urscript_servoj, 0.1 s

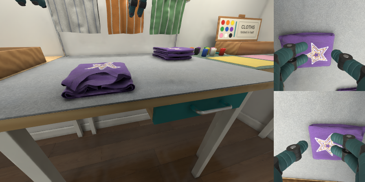R joints 117 59 -55 98 97 -102 -113, 530 -110 965, 10 11 -99, -100 0 -10, 37, tips 0 -28 145, 12 27 147, -12 27 147. L joints 116 63 -53 108 -81 101 73, 501 117 969, 14 -12 -98, 99 0 14, 38, tips 0 28 145, 12 -27 147, -12 -27 147. Torso joints 341. Base. Head -15 28. Camera 178 -24 890, 85 -23 -47, -26 -97 0
servoj([2.0440, 1.0323, -0.9580, 1.7187, 1.7003, -1.7793, -1.9665]) # right
rq_move(180) # right
set_thumb([0.000, -0.028, 0.145]) # right
set_index([0.012, 0.027, 0.147]) # right
set_middle([-0.012, 0.027, 0.147]) # right
servoj([2.0242, 1.1033, -0.9179, 1.8777, -1.4215, 1.7630, 1.2673]) # left
rq_move(178) # left
set_thumb([0.000, 0.028, 0.145]) # left
set_index([0.012, -0.027, 0.147]) # left
set_middle([-0.012, -0.027, 0.147]) # left
set_torso([0.341])
set_base([0.000, 0.000, 0.0000])
set_head([-0.2634, 0.4895])

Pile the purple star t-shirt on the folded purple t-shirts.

servoj([2.0927, 0.9434, -1.0360, 1.5811, 1.7028, -1.7959, -2.0066]) # right
rq_move(171) # right
set_thumb([0.000, -0.030, 0.145]) # right
set_index([0.012, 0.029, 0.147]) # right
set_middle([-0.012, 0.029, 0.146]) # right
servoj([2.0376, 1.0785, -0.9369, 1.9663, -1.3990, 1.7863, 1.3883]) # left
rq_move(168) # left
set_thumb([0.000, 0.031, 0.145]) # left
set_index([0.012, -0.030, 0.147]) # left
set_middle([-0.012, -0.030, 0.147]) # left
set_torso([0.339])
set_base([0.000, 0.000, -0.0001])
